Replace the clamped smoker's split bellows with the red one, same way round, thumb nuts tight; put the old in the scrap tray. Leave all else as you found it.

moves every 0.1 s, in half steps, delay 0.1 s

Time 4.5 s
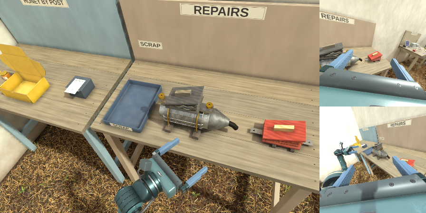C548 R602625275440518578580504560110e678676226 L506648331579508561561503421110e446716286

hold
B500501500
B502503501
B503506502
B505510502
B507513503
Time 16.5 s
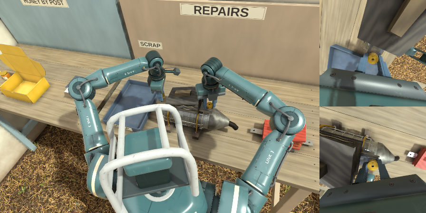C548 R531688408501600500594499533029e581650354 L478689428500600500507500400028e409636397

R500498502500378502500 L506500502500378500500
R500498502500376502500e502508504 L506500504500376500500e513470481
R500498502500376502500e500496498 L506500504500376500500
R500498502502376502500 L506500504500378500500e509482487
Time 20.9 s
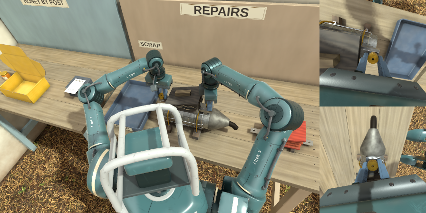C548 R532688408500600500512500401029e569625343 L478689428500600500401500515028e409653406

R500498500502378502500 L500500498498378500500
R500498500502376502500 L502500498498378500500e499482492
R500498500502376502500 L502500498498376500500
R500498500502378502500e519524511 L504500500498376502500
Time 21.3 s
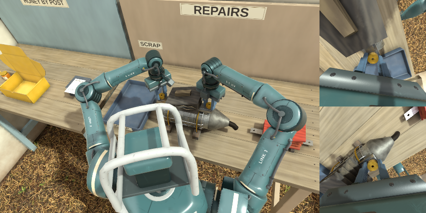C548 R532688408501600499585499447029e574632346 L478689428500600500426500433028e408649405

R500498500502378502500 L504500500498376500500
R500498500502378502500 L504500500500378500500e501478490
R500498500502378502500 L504500502500378500500
R500498500500376502500 L506500502500376500500
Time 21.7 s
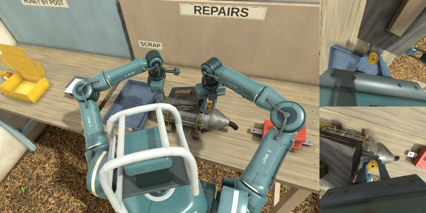C548 R532688408501600500595499532029e578637348 L478689428499600500506500400028e408645403

R500498500500376502500e511524509 L506500502500376500500e503478488
R500498500500378502500 L506500504500378500500
R500498500500376502500 L506500504500376500500
R500498500500376502500 L504500506500376500500e505476486
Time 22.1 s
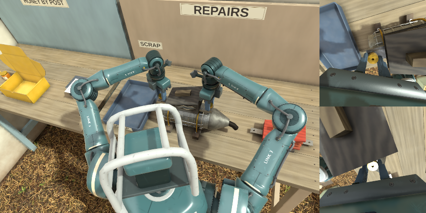C548 R532688408500600500544500590029e579641350 L478689428499600499575500434028e409642401

R500498500500378502500e507518508 L504500506500378500500
R500496500502378502500 L504500506502378500500
R500496500502376500500 L504500506502376500500
R500496500502378500500 L502500506500376500500
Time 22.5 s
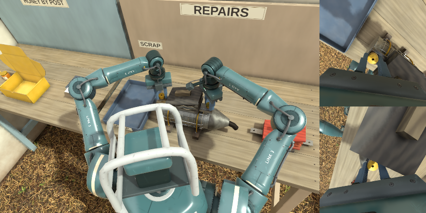C548 R531688408500600500447500585029e581647353 L478689428500600499596500528028e410635397

R500496500502378502500e502516506 L502500506500376502500
R500496500502378502500 L502502506500378502500e514470479
R502496500502376502500 L502502504500376502500
R502496500502384500500 L500502504500384502500
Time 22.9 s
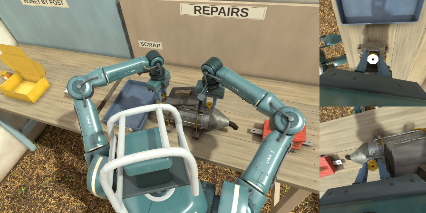C548 R531688408500600500401500512029e582651355 L478689428500600500537500593028e412630393

R502496500500426500500 L500502504500426502500
hold
L500502502500496500500
hold
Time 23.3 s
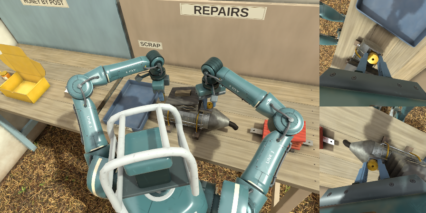C548 R531688408500600500402500479029e582653355 L478689428500600500505500600028e413628391

R500500500500500500500 L500500500
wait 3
R502498500500502500510 L500500502500502500510
R502498500500510500508 L500502502500510500508
R502498500500552500500 L500502502500550500500
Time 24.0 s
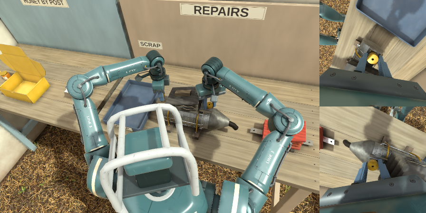C548 R532688408500600500402500480035e582653355 L478689428500600500507500600035e413628392

R500500500498596500500 L500500500500594500500
R498500500498618500500 L500498500500618500500
R498500500498620500500e497478490 L500500500502622500500
R500500500500624500500 L500500500502624498500
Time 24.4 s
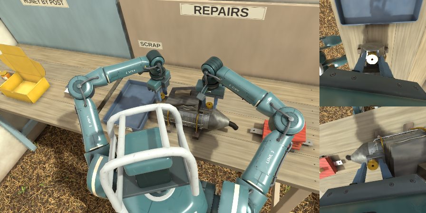C548 R532688408500600500417500555037e581650354 L478689428500600500575500566036e411634396

R500500500500624500500 L500500500502624498500e493522515
R500500500498622500500 L500500500500622500500
R500500500498622500500 L500500500502622500500
R500500500498622500500e495476488 L498500500502622500500
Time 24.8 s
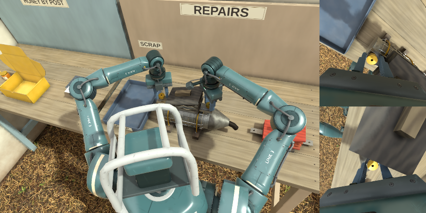C548 R532688408500600500480501598037e581646353 L479689428500600500600500493036e410637398

R500500500500622500500 L498500500502624500500
R500500500500622500500 L500500500500622500500e499518510
R500502500500622500500 L500500500500622500500
R500500500498624500500 L500500500502624500500
